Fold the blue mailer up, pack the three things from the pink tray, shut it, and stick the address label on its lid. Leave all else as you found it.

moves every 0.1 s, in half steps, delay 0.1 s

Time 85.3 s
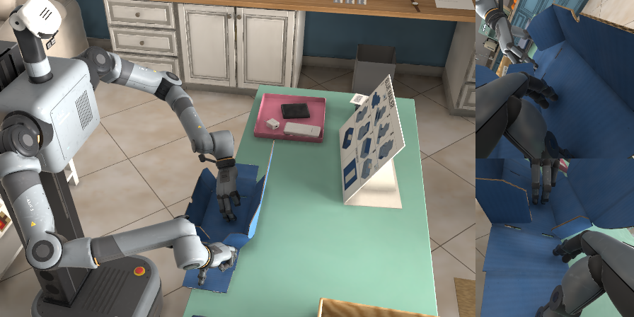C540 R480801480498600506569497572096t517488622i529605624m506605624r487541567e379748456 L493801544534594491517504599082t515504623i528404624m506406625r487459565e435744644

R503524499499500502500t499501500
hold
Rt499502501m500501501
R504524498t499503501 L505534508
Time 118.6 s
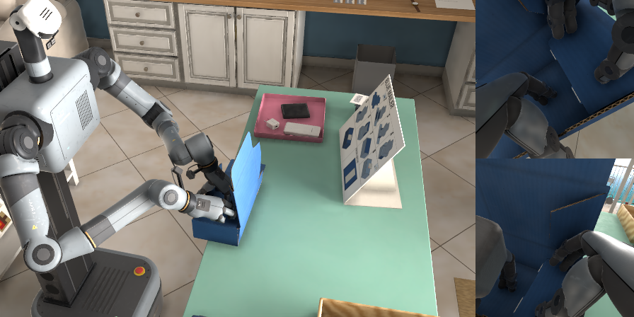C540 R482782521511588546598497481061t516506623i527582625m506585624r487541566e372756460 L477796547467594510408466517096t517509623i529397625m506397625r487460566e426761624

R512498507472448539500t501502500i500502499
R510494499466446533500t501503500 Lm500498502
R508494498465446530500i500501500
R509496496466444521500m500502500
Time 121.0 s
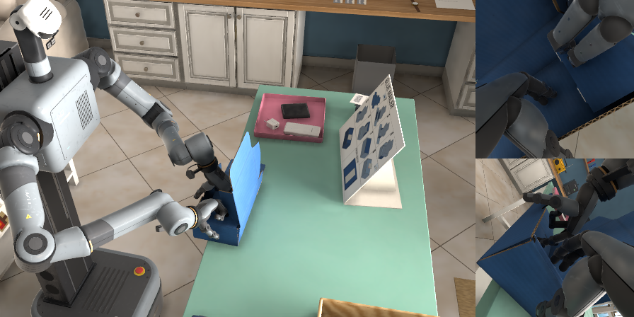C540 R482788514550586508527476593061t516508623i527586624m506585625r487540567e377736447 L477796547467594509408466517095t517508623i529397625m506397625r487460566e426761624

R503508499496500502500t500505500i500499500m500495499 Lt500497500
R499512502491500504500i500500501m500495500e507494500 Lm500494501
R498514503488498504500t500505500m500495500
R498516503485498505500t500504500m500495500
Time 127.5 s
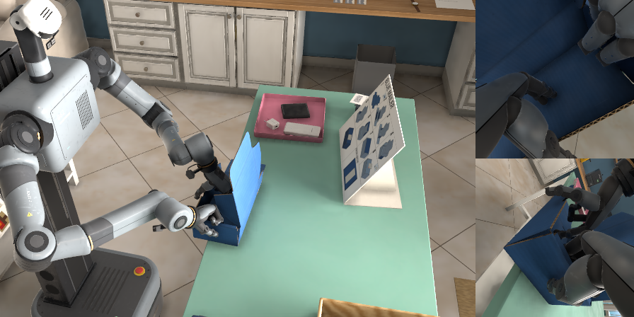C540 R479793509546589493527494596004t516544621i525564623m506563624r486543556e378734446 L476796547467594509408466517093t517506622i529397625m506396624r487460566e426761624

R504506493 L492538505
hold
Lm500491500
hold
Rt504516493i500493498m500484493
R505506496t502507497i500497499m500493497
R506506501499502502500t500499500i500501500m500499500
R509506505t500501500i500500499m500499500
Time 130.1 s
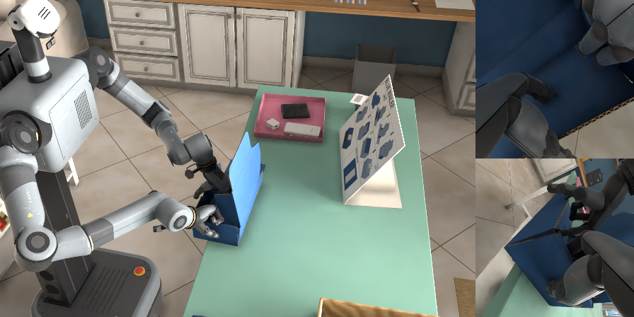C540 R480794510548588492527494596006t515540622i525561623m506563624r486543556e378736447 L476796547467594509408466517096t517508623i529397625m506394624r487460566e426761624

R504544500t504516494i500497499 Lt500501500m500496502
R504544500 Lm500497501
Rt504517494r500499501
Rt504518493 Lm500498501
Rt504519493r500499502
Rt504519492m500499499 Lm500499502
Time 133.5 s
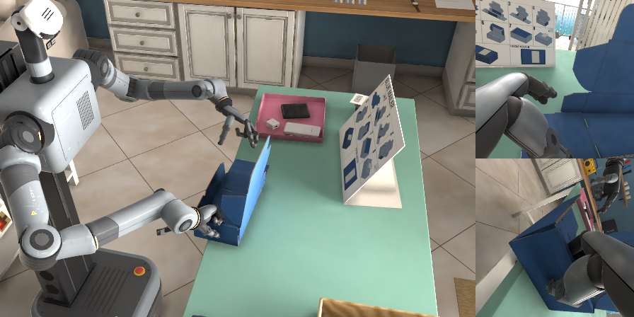C540 R480794510546589496517495598004t516541622i525562623m506560624r486543557e380733447 L497776598490571430401500515096t517511622i529397625m506395625r487460566e394758664

hold
hold
Rt504525488i499487496 L501502498
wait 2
R501508498500492500500
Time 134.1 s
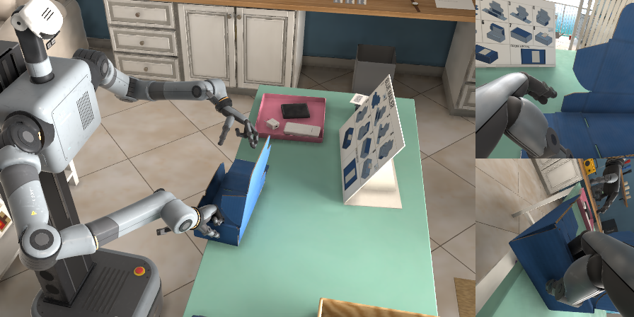C540 R480794510546589496517495598004t516541622i525562624m506560624r486543557e380733447 L497776598490571430401500515096t517511622i529397625m506395625r487460566e394758664

R501506498500486500500
R501506498499482502500
R500506500499482502500
R498506499499482502500
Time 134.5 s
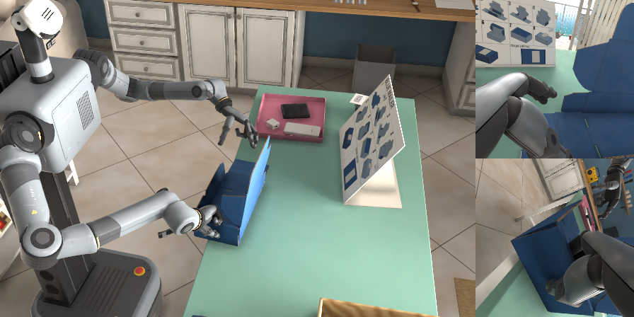C540 R480794510546589500509495599004t517541622i525562624m506559624r486543557e382732447 L497776598490571430401500515096t517511622i529397625m506395625r487460566e394758664

R498504499500482500500t502525488i499485494r500500499
hold
hold
hold
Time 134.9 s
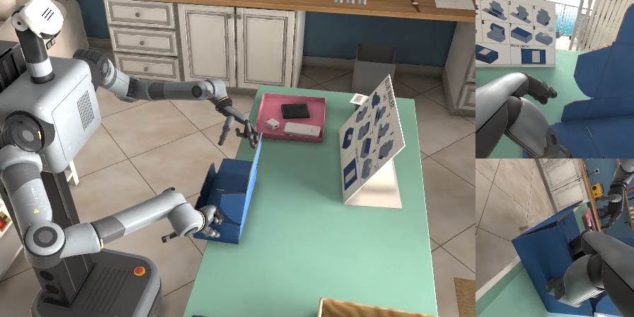C540 R480794510546589505499495600004t517541622i525562624m506559624r486543556e383732447 L497776598490571430401500515096t517511622i529397625m506395625r487460566e394758664

R500500500t501513495i499493497m500494497
R500496500t500499500i500499500m500499500
R500492500i500501500m500501500
R501490498t500499500i500501500m500501500
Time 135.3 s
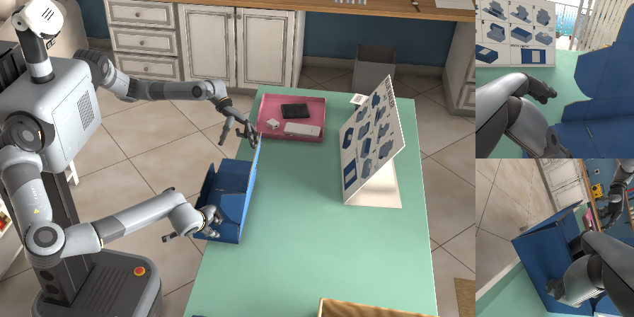C540 R480794510546589505498495600006t517539622i525564624m506560624r486543556e383732447 L497776598490571430401500515096t517511622i529397625m506395625r487460566e394758664

R500490500t500499500i500502500m500502500e504488498
R497484501t500498500i500502500m500502500
R481456505t500486500i501509500m500509499r500499504
R465430511t500479501i501514501m500513500r500499505
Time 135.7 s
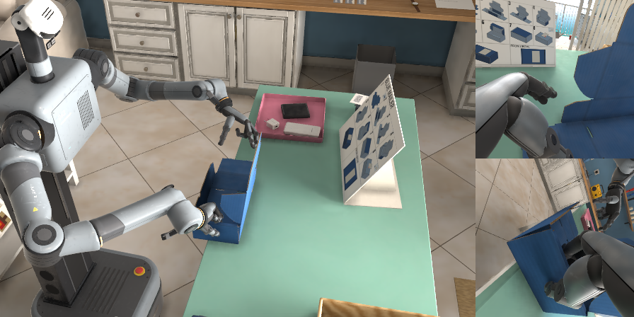C540 R480790510546589505498495600012t517537622i525566624m506563624r486543556e383729447 L497776598490571430401500515096t517511622i529397625m506395625r487460566e394758664

R465430530501508503500t500478501i502517501m500517501r500500506
R479446553501516506500t500480501i502518500m500517501r500499505
R501474575501526506500t500486500m500513500r500499505
R518500589501532506500i500505500r500499504
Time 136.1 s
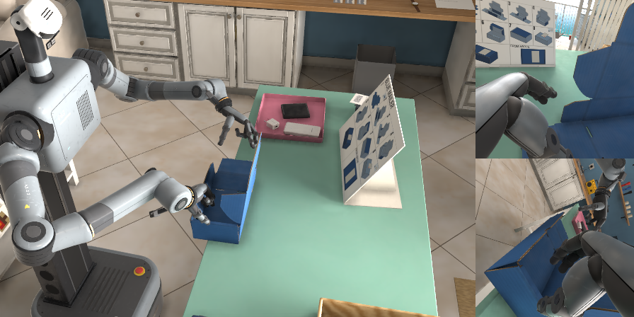C540 R474777518544590501507495600059t517511624i527588625m506584625r487541564e381724443 L497776598490571430401500515096t517511622i529397625m506395625r487460566e394758664

R531530573502526504500i500499500r500499502
R538556545502518504500i500497500
R540578515
R539586498
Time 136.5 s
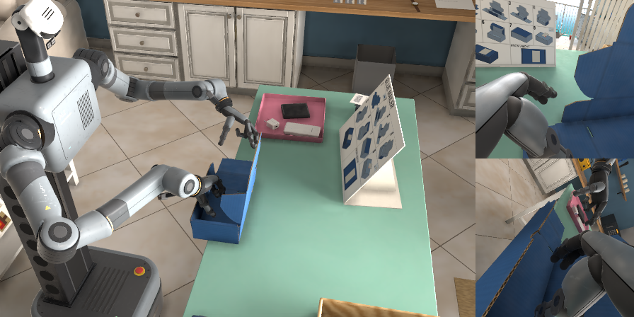C540 R481785531540591495524495597067t517506623i527588625m506588625r487540566e390733452 L497776598490571430401500514096t517511622i529397625m506395625r487460566e394758664

R529584492
R518574494
R509558496
R501540498
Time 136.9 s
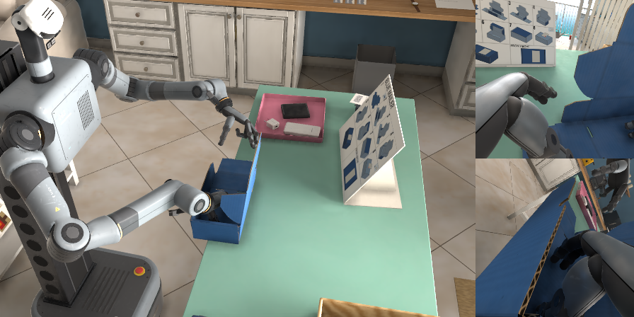C540 R486800530540591495524495597067t517505623i527588625m506588625r487540566e393739458 L497776598490571430401500515096t517511622i529397625m506395625r487460566e394758664

R499544494
Rt502502501i500501500
Rt503503501
Rt503504501i500502500
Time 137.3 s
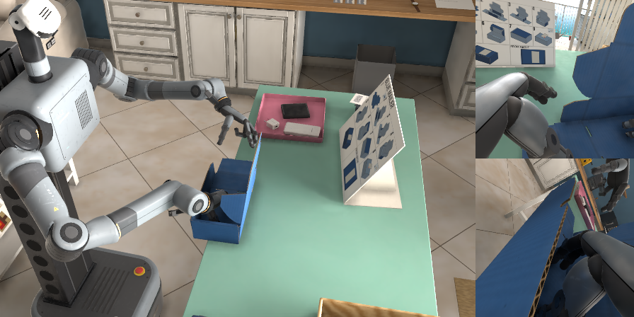C540 R486800531543590495525493597068t515503623i527586624m506588625r487540566e393740459 L497776598490571430401500515096t517511622i529397625m506395625r487460566e394758664

Rt504504501i500503500 L503510499496498500500t500493501i500502500m500502500
Rt504505501 L479542499475492494500t500492501i500504500m500505500
L457576502457486490500i500503500
Rt505505501i500503501 L447588498451482489500i500500499m500505500
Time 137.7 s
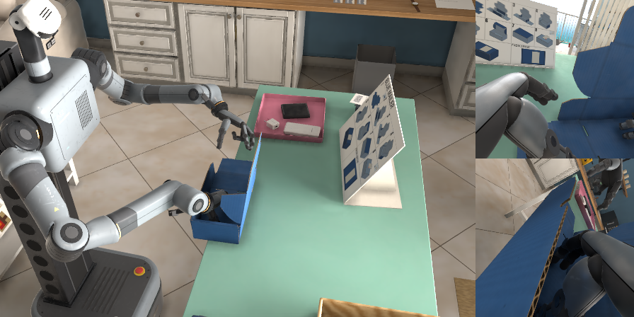C540 R486800531542590495525494597068t515504623i527587624m506588625r487540566e393741459 L493781598494562422401505511087t517504623i528403626m506398625r487460566e389760662

L455580489458482488500i500498498m500504500
Rt505505501 L474556465475486492500i500497498
Rt506506501 L495532447490490496500i500496498
L523516451499486497500i500496498
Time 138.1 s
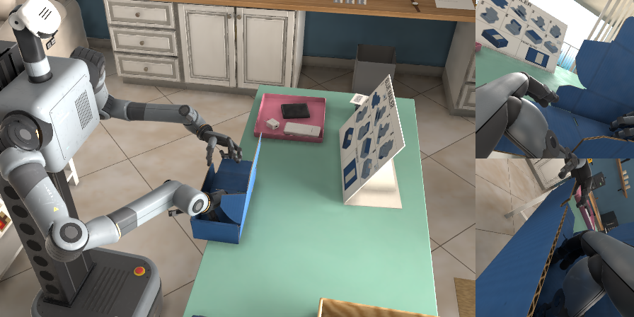C540 R486800531543590495524494597067t515504624i527587625m506588625r487540566e393740458 L484793593508540409401514497083t517503623i528406627m506403625r487460566e370768651

Rt503504500i500501500m500498500 L547510465501478494500i501495498
Rt502507500i500498500m500496500r500500498 L556502471504468490500i500497498e498534419
Rt502512500i500495500m500494499r500500497 L550500465504460490500i500497498e487536384
Rt502512500i500496500m500497499r500500497 L538498450501464494500i500497498e484528373
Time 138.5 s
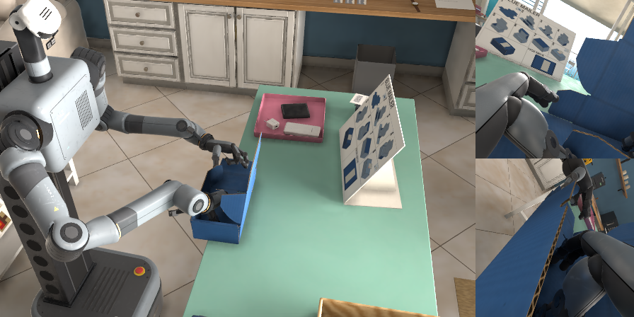C540 R486800531543590496524493597066t515503623i527586625m506586625r487540565e393740458 L493794585528540413404520479084t517505623i528406627m506403625r487460566e370773640

Rt502510500i500498500m500500499r500500497 L523502436499478502500t500498501i500496498e491514389
Rt503506500m500502500r500500497 L510508434496498510500i500496498e506506448
Rt503504501i500499501m500503501 L501512437494514517500i500496498e524502515
Rt503503501r500501499 L492514453494524525500i500496498e532496562
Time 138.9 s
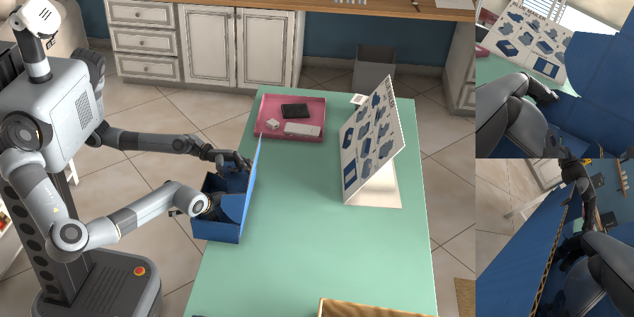C540 R486800531543590496524493597064t513506623i527587624m506585624r487540561e393741458 L496794572535540415406517470082t516503624i528407627m506403625r487460566e369777621

Rt503502501r500501500 L484512476493522526500i500496498e529490579
Rm500501500r500501502 L485502528495502516500i500496498e490490550
Ri500501500r500500502 L492494577498484508500i500496498e462490531
Rt503502501r500500502 L512496599497494512500i500496498
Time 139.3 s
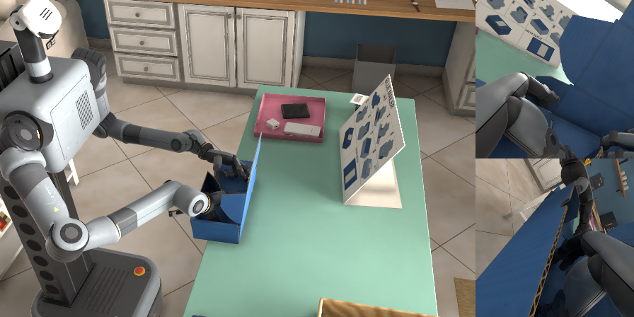C540 R486800531543590496524492597065t513505623i527586625m506587625r487541562e392741458 L491794573524540412403503476080t517502624i528407627m506403625r487460566e372776633

Rm500501500r500499502 L531502592496510518500t500502499i500496497
L532504559498512515500
Ri500501500r500500502 Li500497498
hold
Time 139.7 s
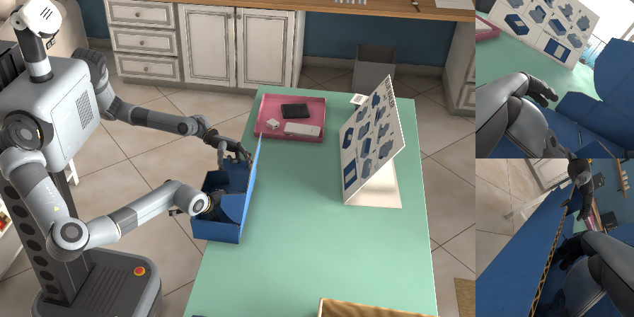C540 R486800531542590496524493597066t513504624i527585624m506587624r487540564e393741458 L495794589517540410403493479084t517504623i528405625m506403625r487460566e377769651

Rt503504500m500499500
Rr500500499
L506506501499500502500
Rt503502500 L507506488504492490500
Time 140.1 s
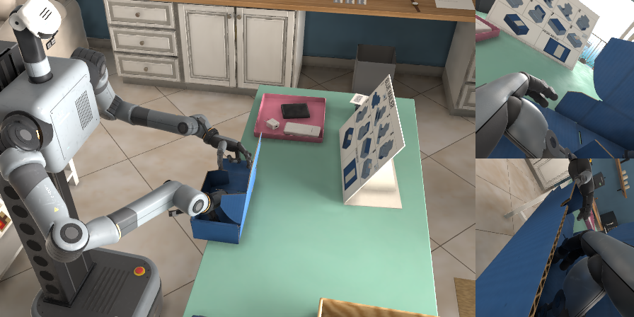C540 R486800531543590496524493597065t513505623i527587624m506587625r487541565e393741458 L495793588517541410403493479085t517504623i528403625m506403625r487460566e377769651

Rm500501500 L512506465511478471500
Rt503502501r500500501 L511504444511476467500
L507504431508486475500
L506506433504500486500
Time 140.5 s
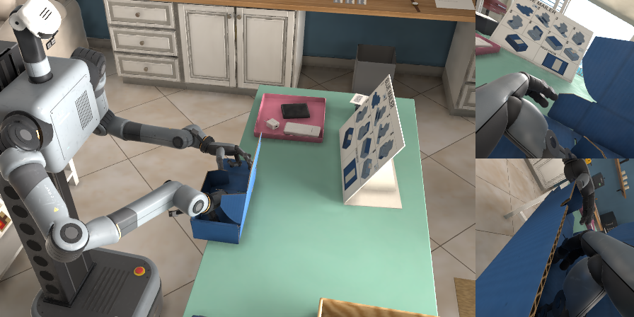C540 R486800531543590496524493597066t513505623i527587624m506587624r487541565e393741458 L496793580535541416406513467085t517504623i528403625m506403625r487460566e371775636

L504510437500512500500
L497512440496524514500
L489516442493534524500e561484577
L486516454494536525500t500500501
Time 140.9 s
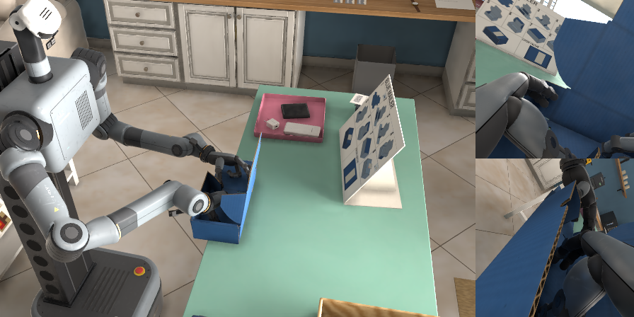C540 R486800531543590496524493597066t513505623i527586624m506588624r487541565e393741458 L494794567524540412403510479084t517504623i528403625m506403625r487460566e374776631

L492512471500530516500
L496504502500512507500
Rr500500501 L498496546500486500500t501500500
L500492577501468498500t501501499
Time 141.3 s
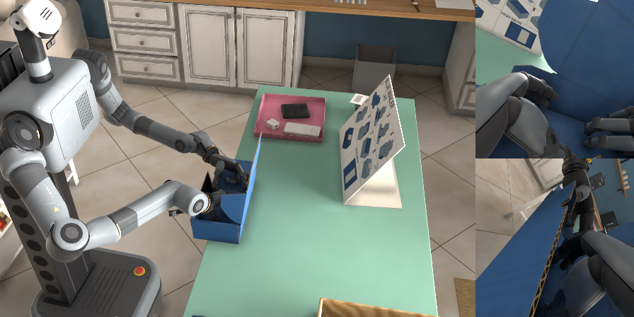C540 R486800531542590496524493597066t513505623i527586624m506588624r487541565e393741458 L491796564507541409400501493084t517503624i528403625m506403625r487460566e385772646

L502490585501462498500
L512496584498476503500
L528504581496502514500
L536508564497512517500
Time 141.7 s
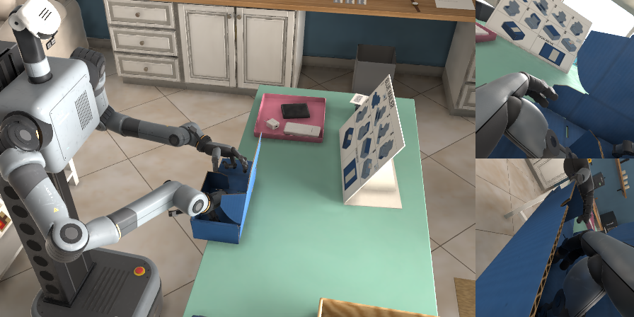C540 R486800531543590496524493597065t513506623i527587624m506588624r487541566e393741459 L491793582524540412404500473084t517504623i528403625m506403625r487460566e370773641

L526506535498508511500t499500500
hold
hold
hold
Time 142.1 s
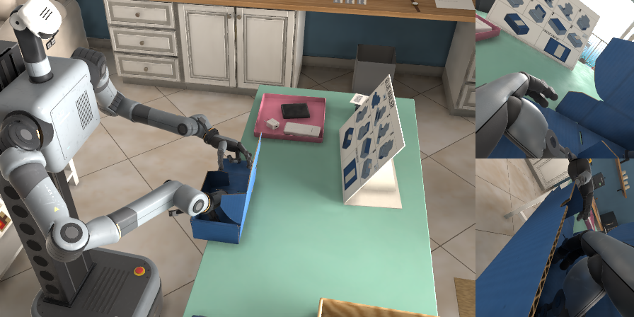C540 R486800531543590496524493597066t513505623i527586624m506588624r487541566e393741458 L495794589517540410403493479085t517504623i528403625m506403625r487460566e379767655

hold
hold
L509506501
L510508499
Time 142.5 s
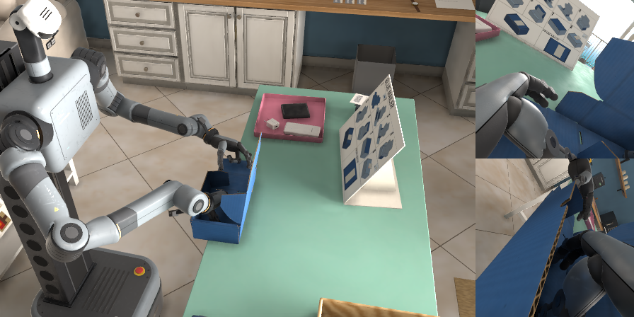C540 R486800531543590496524493597066t513505623i527586624m506588624r487541566e393741458 L495794589517540410403493479085t517504623i528403625m506403625r487460566e378767655

L510506499
hold
hold
L526494504499518513500t500502500i500499500m500498500e559462550
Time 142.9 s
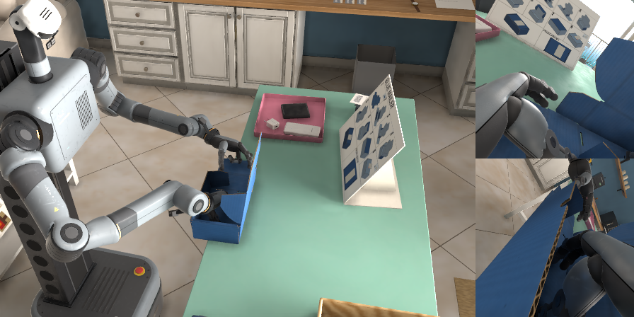C540 R486800531543590496524493597066t513505623i527586624m506588624r487541566e393741458 L495794589517541410403493479085t517504623i528403625m506403625r487460566e379767655

L547482512498536527500t500507499i501494499m500493500e606440565
L560478502498540534500i501493499m500492500e623450529
L560486471499538537500
L538492450500530531500m500498500
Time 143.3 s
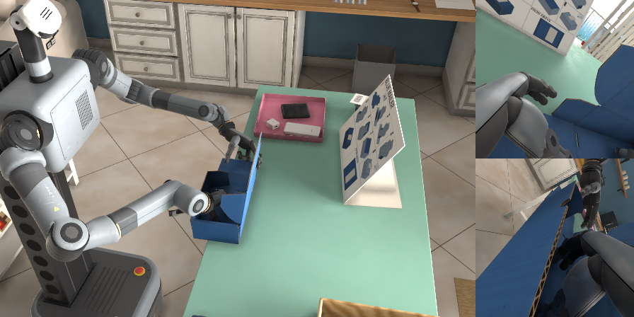C540 R486800531543590496524493597066t513505623i527586624m506588624r487541566e393741458 L503790589488539409403475502096t516510623i529396624m506396625r487460566e397759662

L507500446502520520500
L478506468504514509500
L459508494502514501500
L451510503500516493500
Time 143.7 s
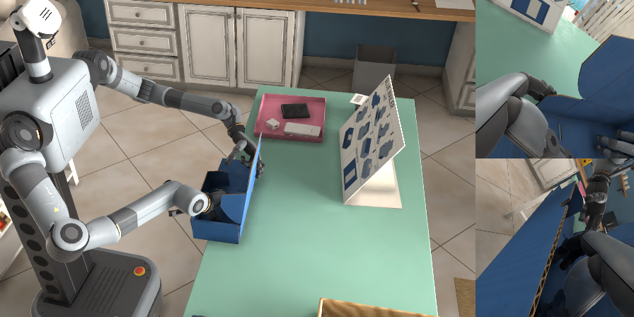C540 R486800531543590496524493597066t513505623i527587624m506588624r487541566e393741458 L501789580470537412408463516096t516511622i529395624m506394625r487460566e410756658

L450510497497520486500m500501500
L451514484495524478500m500502500
L455520470490530470500
L470524461485534463500i500503501
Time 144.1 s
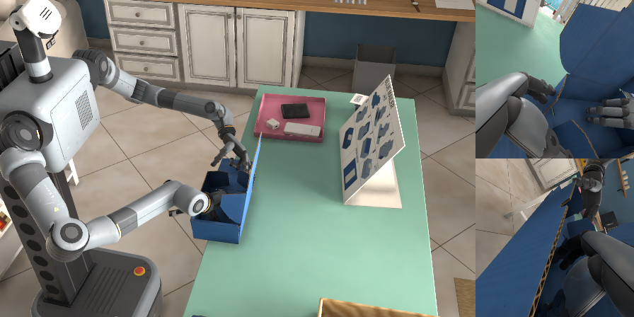C540 R486800531543590496524493597066t513505623i527586624m506588624r487541566e393741458 L488791579462540417408476531096t516511622i529393623m506395625r487460566e403758661

L489524453482538461500i500504501
L509524447483538466500
L528522447487534476500
L529516457492520486500i500501501
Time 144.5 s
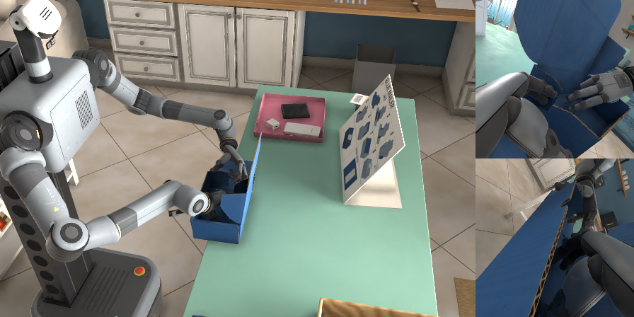C540 R486800531543590496524493597066t513505623i527586624m506588624r487541566e393741458 L485795570450540423418505556096t516511622i529398624m506395625r487460566e406764651

L518508474496500495500i500499500m500499500
R498542492 L511496513502486504500i500499500
L511484558506480509500
L513480590507478511500i500499500
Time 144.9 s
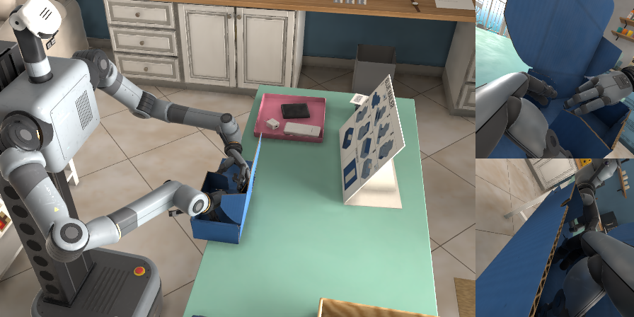C540 R486800531543590496524493597066t513505623i527587624m506588624r487541566e393741458 L488795568452540422417508556096t516511622i529396624m506396625r487460566e411764645

L511480596506478513500
L509486566505486510500
L508496526
hold
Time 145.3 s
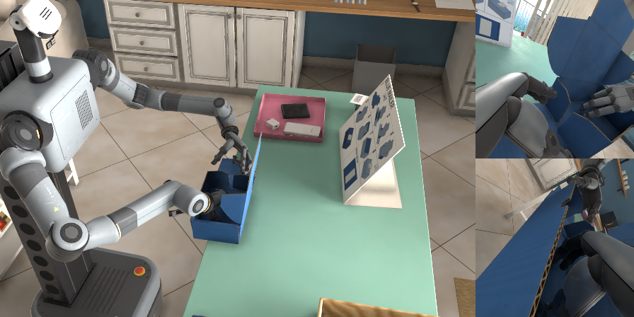C540 R486800531543590496524493597066t513505623i527586624m506588624r487541566e393741458 L490790585459541418411500545096t516511622i529397624m506395625r487460566e403761656

hold
hold
hold
L496496526508492475500t500492501i500503500m500504500
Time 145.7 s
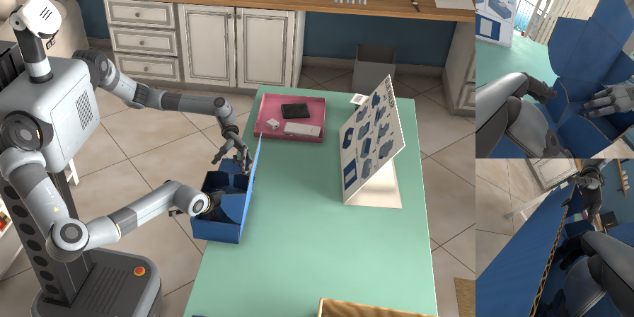C540 R486800531543590496524493597066t513505623i527587624m506588624r487541566e393741458 L490790585459541419411500545096t516511622i529397624m506395625r487460566e403761656

L485488552517484449500t500486501i499509500m500509500e422496539
L477484564519482439500t500485501i499510500m500512500e406496539
L478484559519482439500t500488500i499508499m500512500e405500521
L477490556520482440500t500494500i499508499m500511500
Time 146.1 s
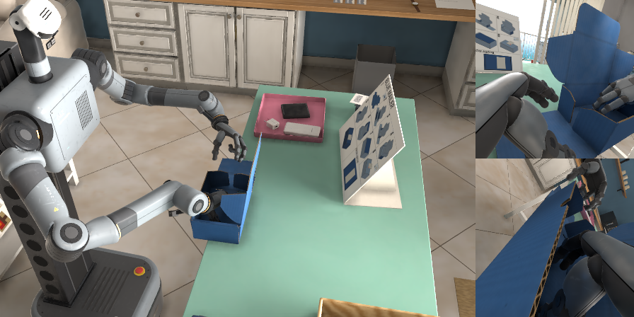C540 R486800531543590496524493597066t513505623i527587624m506588624r487541566e393741458 L487788595486560421412528537074t517496624i528407625m506406625r487460566e390760663

L473496552523482439500t500493500i500501500m500502500
L460512541525482440500t501485499i500506500m500506499r500500498
L450528528527482444500t500499500i500501500m500501500r500500501
L438552506530484455500t500496500i500506500m500505500r500500499
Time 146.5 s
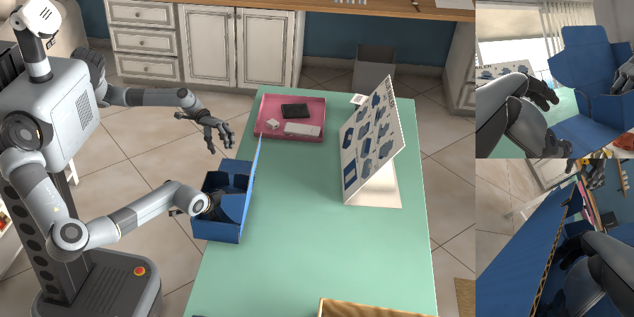C540 R486800531543590496524493597066t513505623i527587624m506588624r487541566e393741458 L480788606526570433428560535054t517484623i527413625m506414624r487460566e368762661

L429570485529484464500t500508500i500501500m500501500r500500501
L431580472526484469500
L441586466521486473500m500499500e427504413
L471598463508490475500e477518423
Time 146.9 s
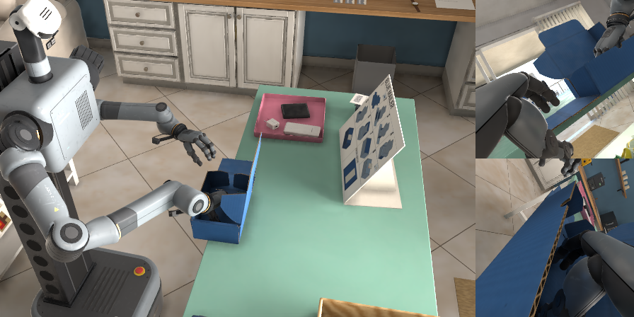C540 R486800531543590496524493597066t513505623i527587624m506588624r487541566e393741458 L465801604553570452442571540059t517490623i527415625m506416624r487460566e345763646

L504600463494496475500e526536439
L537576466490500482500e556538473
L558544474493500489500e568530504
L567520482e566522515
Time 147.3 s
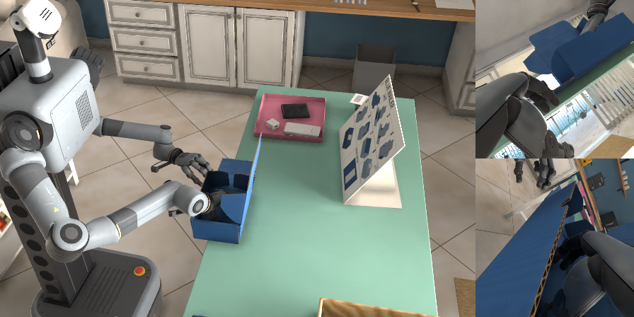C540 R486800531543590496524493597066t513505623i527587624m506588624r487541566e393741458 L467818596565559452453581535060t517491623i527415625m506415624r487460567e347769633

L564504488
L546482490
L528462493
L514450497502504504500
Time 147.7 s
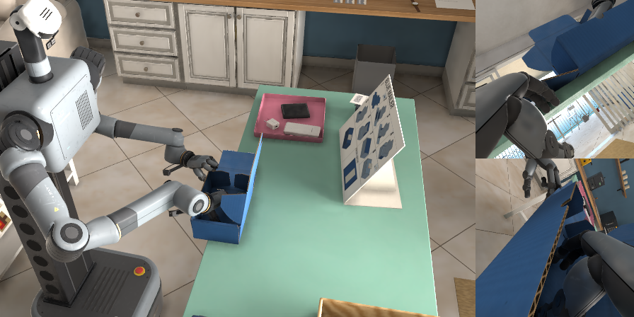C540 R487800531543590496524493597066t513505623i527587624m506588624r487541566e393741458 L477817594566557451454582535060t517491623i527415625m506415624r487460567e358773635

L509448496505512508500
L512446491510524511500e537464605
L517448484512536515500e571448626
L523452479517548518500
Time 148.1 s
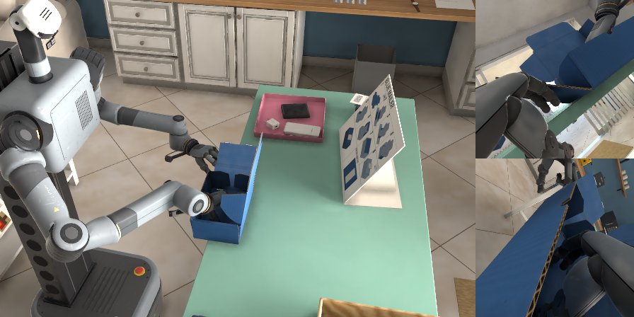C540 R487800531543590496524493597066t513505623i527587624m506588624r487541566e393741458 L478806593559562448454578542060t517491623i527416625m506415624r487460567e361768650

L527456475522556518500
L530462467526560516500
L529470464525556513500
L521482478516534508500i500497499
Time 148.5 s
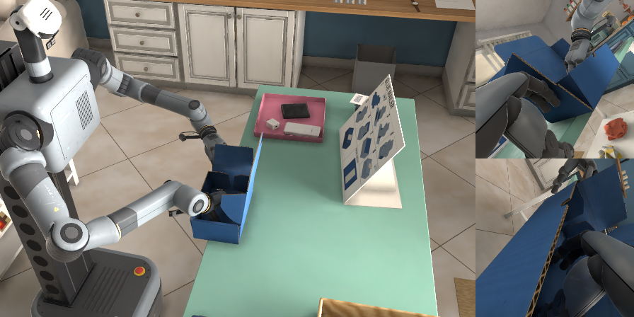C540 R487800531543590496524493597066t513505623i527587624m506588624r487541566e392741458 L482796586525578442471563572059t517491623i527417625m506415624r487460567e386755669

L510496492507512504500
hold
Li500497500
L507498497497502501500
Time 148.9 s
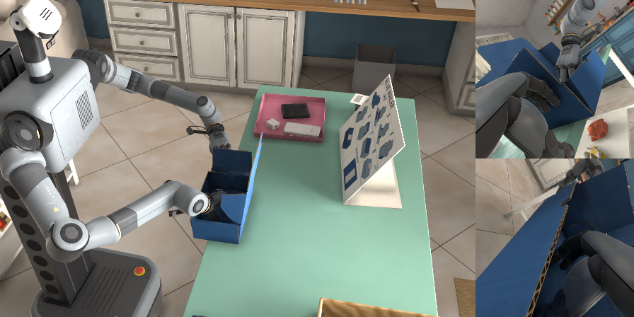C540 R487800531543590496524493597066t513505623i527587624m506588624r487541566e392741458 L483794585517581444477558578060t517492623i527416624m506415624r487460567e396752670

L512474491489518498500
L521448485482536496500
L531436479480544497500e580502462
L540438473485544498500i500497501
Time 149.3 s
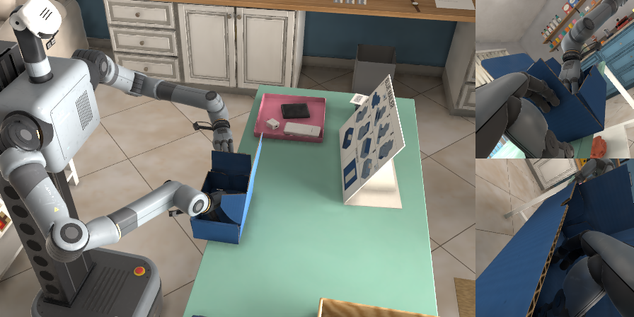C540 R487800531543590496524493597066t513505623i527587624m506588624r487541566e393741458 L485786583508575435491566575060t517492623i527415624m506415624r487460567e401754666

L543450461490538496500
L537470448496528491500
L520502437506506483500
L505530435517486473500i500499500
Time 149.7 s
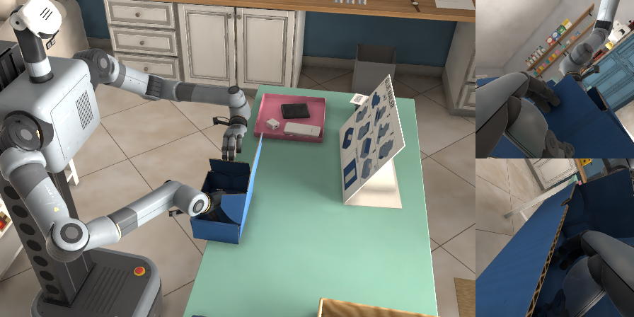C540 R487800531543590496524493597066t513505623i527587624m506588624r487541566e392741458 L491777574496572430513570571061t517492623i527414625m506415624r487460567e419752656

L496548449529478464500
L497554463541476460500
L498554480549480458500
L498542492549486462500i500502499
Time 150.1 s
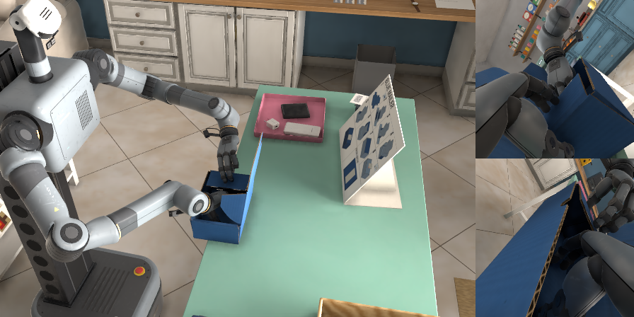C540 R487800531543590496524493597066t513505623i527587624m506588624r487541566e393741458 L491786565525583451518546587062t517492623i527413625m506415624r487460567e415753658

L501524498534492476500
L503512499
Li500502500
hold
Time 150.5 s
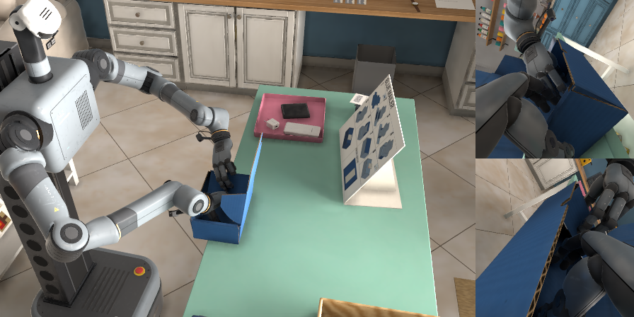C540 R487800531543590496524493597066t513505623i527587624m506588624r487541566e393741458 L491790565540586469519526595061t517492623i527413624m506415624r487460567e415748663

Lt500496500m500503500
L509508501507500500500t500494500m500505500
L511510502513502498500m500505500
L513510501515502498500t500495500m500505500
